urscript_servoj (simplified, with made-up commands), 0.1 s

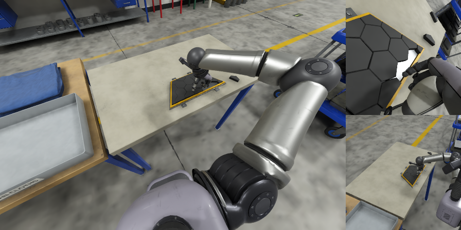R joints 137 57 39 105 -95 -89 119, 475 -311 42, -2 15 -99, 15 -98 -15, 45, tips 13 0 104, 13 78 106, 5 36 62, -8 34 55. Torso joints 675. Base. Head -21 58. Camera 115 -27 474, 50 -19 -85, -36 -93 0
servoj([2.3828, 0.9953, 0.6813, 1.8333, -1.6496, -1.5511, 2.0827])
rq_move(113)
set_thumb([0.013, 0.000, 0.104])
set_index([0.013, 0.078, 0.106])
set_middle([0.005, 0.036, 0.062])
set_ring([-0.008, 0.034, 0.055])
set_torso([0.675])
set_base([0.000, 0.000, 0.0000])
set_head([-0.3634, 1.0105])

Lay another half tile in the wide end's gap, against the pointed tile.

servoj([2.4042, 0.9955, 0.6842, 1.8292, -1.6376, -1.5686, 2.0672])
set_index([0.013, 0.078, 0.105])
set_middle([0.005, 0.036, 0.063])
set_base([0.000, 0.000, -0.0005])
set_head([-0.3621, 1.0093])
